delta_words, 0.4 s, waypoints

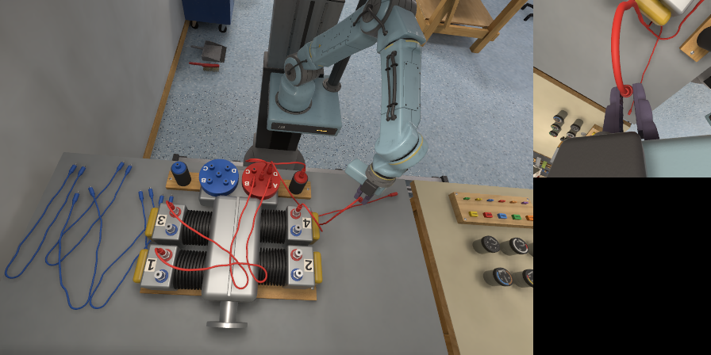R 326 606 267, -2 97 -23, -67 16 73, 13. Base. Camera 883, 9 88 46, 99 -10 0

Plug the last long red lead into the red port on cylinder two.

R left 118 down 9 near 92 tipnear 13 ccw 10 tipleft 20 close 13 B500500500
